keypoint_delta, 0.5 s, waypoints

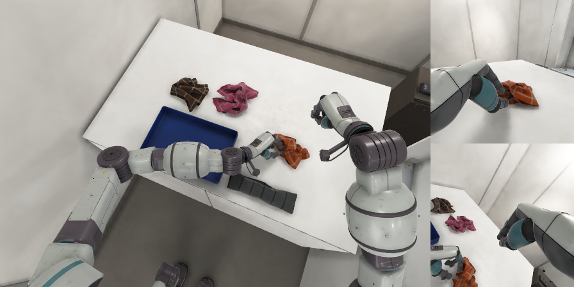R 292 691 351, -4 95 31, -10 -31 94, 0, tips 16 52 153, 28 64 155, 8 54 93. L 228 1001 349, 64 77 -1, -42 34 -84, 5, tips 21 -40 153, 24 -76 155, 8 -54 93. Base. Camera 1847, -4 93 36, 100 4 0

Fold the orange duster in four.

R500500500t502500499i501500500m500500499 L536508481479515514475519506t500500500i500500500m501500500 B500500500
